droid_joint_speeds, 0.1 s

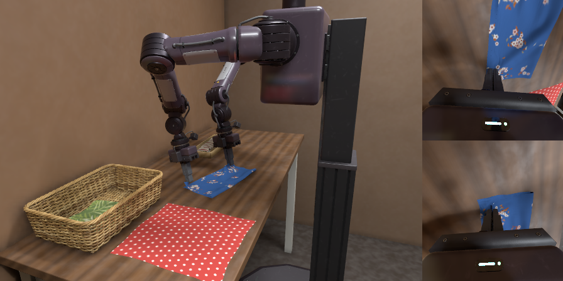R joints 86 27 -127 110 -53 -4 -86, 304 -104 28, -20 5 -98, -94 26 20, 2. L joints 88 17 -128 90 -60 11 57, 390 110 28, -24 7 -97, -93 26 25, 0. Torso joints 781. Base. Camera -113 1038 489, 39 -88 -29, -92 -40 -3

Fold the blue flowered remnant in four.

[-0.17, 0.01, 0.13, 0.02, -0.12, -0.37, 0.03, 0.97, -0.05, 0.01, -0.03, 0.00, 0.11, -0.15, 0.01, 1.00, 0.006, 0.000, 0.000, 0.00]
